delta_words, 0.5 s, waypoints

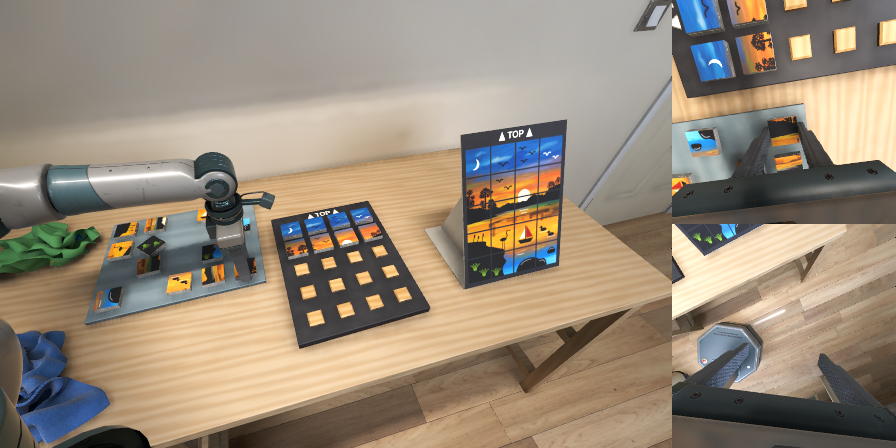R 538 337 100, 0 100 0, 96 0 -29, 128. L -218 587 460, 0 100 0, 28 0 -96, 49. Base. Head 17 44. Camera 611, 0 70 72, 100 0 0

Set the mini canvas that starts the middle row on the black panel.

R right 0 L right 8 up 28 near 1 ccw 5 close 6 B500500500
